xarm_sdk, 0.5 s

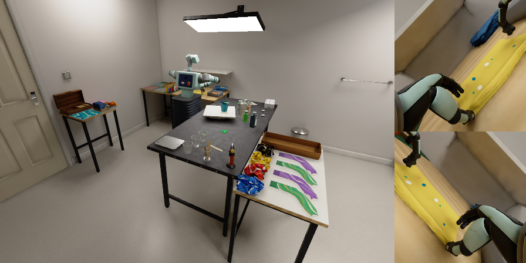R 479 24 807, 34 5 -94, 93 12 34, 40, tips 13 13 104, 18 65 105, 4 65 105. L 472 231 806, 33 -3 -94, -94 8 -33, 40, tips 13 -13 105, 18 -66 105, 4 -66 105. Base. Camera -2154 -1458 1615, 76 46 -45, 52 -86 0
right.set_servo_cartesian([479.1, 23.8, 806.7, 160.1, -0.2, 97.5])
right.set_gripper_position(421)
right.move_thumb(12.7, 12.9, 104.3)
right.move_index(17.6, 65.4, 105.4)
right.move_middle(3.7, 65.4, 104.9)
left.set_servo_cartesian([472.5, 230.5, 805.7, -160.5, 0.1, -94.8])
left.set_gripper_position(422)
left.move_thumb(12.7, -13.0, 104.5)
left.move_index(17.9, -65.6, 105.0)
left.move_middle(3.6, -65.6, 105.3)
base.move(0.0, 0.0, 0.0)

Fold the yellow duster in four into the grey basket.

right.set_servo_cartesian([475.8, 25.6, 841.0, 164.8, 0.2, 103.0])
right.set_gripper_position(419)
right.move_thumb(12.6, 13.0, 104.3)
right.move_index(17.6, 66.0, 105.5)
right.move_middle(3.9, 65.9, 104.6)
left.set_servo_cartesian([467.4, 228.4, 839.2, -164.5, 0.2, -100.1])
left.move_thumb(12.8, -12.5, 104.1)
left.move_index(17.8, -65.9, 105.0)
left.move_middle(3.9, -65.7, 105.5)
base.move(0.2, -0.1, 0.0)
